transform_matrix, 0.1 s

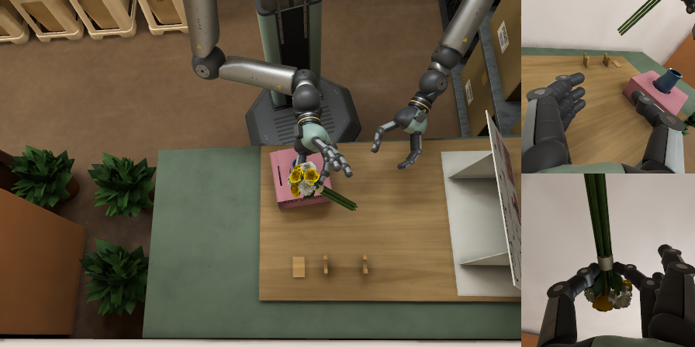R 639 -96 1155, 98 -15 11, 5 79 61, 17, tips 0 -21 145, 23 78 145, 0 13 146, -23 78 145. L 561 138 978, 67 -70 -26, -67 -72 19, 69, tips 0 44 145, 23 -42 147, 0 -43 147, -23 -43 147. Base. Camera 980 -184 2176, -36 -3 -93, 21 97 -11
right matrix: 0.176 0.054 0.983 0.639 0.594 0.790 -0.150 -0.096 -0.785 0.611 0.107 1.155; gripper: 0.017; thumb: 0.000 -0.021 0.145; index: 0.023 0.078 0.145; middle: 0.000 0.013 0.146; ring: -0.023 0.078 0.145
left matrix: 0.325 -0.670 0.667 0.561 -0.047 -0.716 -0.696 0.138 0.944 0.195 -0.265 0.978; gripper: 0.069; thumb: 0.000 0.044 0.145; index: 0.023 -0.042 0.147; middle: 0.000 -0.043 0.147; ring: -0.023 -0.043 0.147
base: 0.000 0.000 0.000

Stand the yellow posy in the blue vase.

right matrix: 0.164 0.031 0.986 0.612 0.465 0.879 -0.105 -0.104 -0.870 0.475 0.129 1.176; gripper: 0.002; thumb: 0.000 -0.012 0.142; index: 0.023 0.079 0.145; middle: 0.000 0.000 0.140; ring: -0.023 0.078 0.144
left matrix: 0.325 -0.670 0.668 0.561 -0.047 -0.717 -0.696 0.138 0.944 0.195 -0.265 0.978; thumb: 0.000 0.045 0.145; middle: 0.000 -0.042 0.147
